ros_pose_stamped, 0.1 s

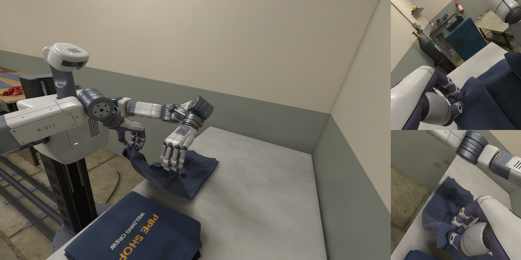R 431 -41 266, 0 3 -100, 9 100 3, 1, tips 15 43 122, 20 58 125, 4 58 125, -13 53 122, -28 55 109. L 610 -56 264, -2 -27 -96, 6 96 -27, 0, tips 16 -44 122, 21 -59 125, 5 -58 125, -13 -54 122, -28 -55 109. Base. Camera 857 -455 615, -35 83 -42, 90 42 8
right_pose: {position: {x: 0.4312, y: -0.0414, z: 0.2662}, orientation: {x: -0.043, y: -0.999, z: -0.017, w: 0.001}}
right_gripper: {position: 0.0005}
right_thumb: {thumb_x: 0.0155, thumb_y: 0.0427, thumb_z: 0.1219}
right_index: {index_x: 0.0202, index_y: 0.0579, index_z: 0.1254}
right_middle: {middle_x: 0.0042, middle_y: 0.0585, middle_z: 0.1251}
right_ring: {ring_x: -0.0130, ring_y: 0.0531, ring_z: 0.1219}
right_little: {little_x: -0.0279, little_y: 0.0548, little_z: 0.1089}
left_pose: {position: {x: 0.6099, y: -0.0563, z: 0.2640}, orientation: {x: -0.031, y: -0.990, z: 0.136, w: 0.008}}
left_gripper: {position: 0.0000}
left_thumb: {thumb_x: 0.0161, thumb_y: -0.0436, thumb_z: 0.1222}
left_index: {index_x: 0.0213, index_y: -0.0587, index_z: 0.1252}
left_middle: {middle_x: 0.0047, middle_y: -0.0582, middle_z: 0.1249}
left_ring: {ring_x: -0.0127, ring_y: -0.0536, ring_z: 0.1221}
left_little: {little_x: -0.0275, little_y: -0.0552, little_z: 0.1094}
base: {forward: 0.0000, left: 0.0000, turn_left: 0.000}

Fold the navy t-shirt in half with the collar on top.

right_pose: {position: {x: 0.4318, y: -0.0159, z: 0.2742}, orientation: {x: -0.042, y: -0.999, z: -0.031, w: -0.002}}
right_gripper: {position: 0.0000}
right_thumb: {thumb_x: 0.0181, thumb_y: 0.0606, thumb_z: 0.1138}
right_index: {index_x: 0.0198, index_y: 0.0441, index_z: 0.1202}
right_middle: {middle_x: 0.0041, middle_y: 0.0518, middle_z: 0.1221}
right_ring: {ring_x: -0.0130, ring_y: 0.0536, ring_z: 0.1217}
left_pose: {position: {x: 0.6104, y: -0.0306, z: 0.2725}, orientation: {x: -0.027, y: -0.990, z: 0.141, w: 0.007}}
left_gripper: {position: 0.0003}
left_thumb: {thumb_x: 0.0177, thumb_y: -0.0616, thumb_z: 0.1139}
left_index: {index_x: 0.0203, index_y: -0.0450, index_z: 0.1200}
left_middle: {middle_x: 0.0048, middle_y: -0.0513, middle_z: 0.1219}
left_ring: {ring_x: -0.0126, ring_y: -0.0531, ring_z: 0.1219}
left_little: {little_x: -0.0274, little_y: -0.0560, little_z: 0.1094}
